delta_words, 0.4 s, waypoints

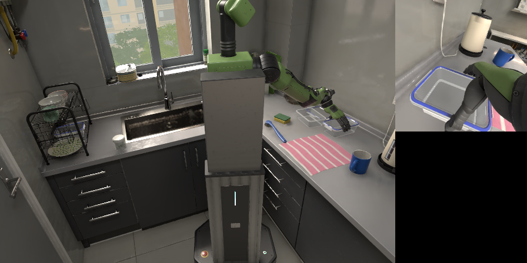R 798 832 1372, 33 94 11, 32 0 -95, 96, tips 17 -23 117, 22 116 118, 4 116 120, -12 117 116. Base. Camera 1710, -4 51 86, 100 8 0

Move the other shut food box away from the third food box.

R up 10 away 2 tipnear 1t496537508i499474507m500485503r500496502 B500500500
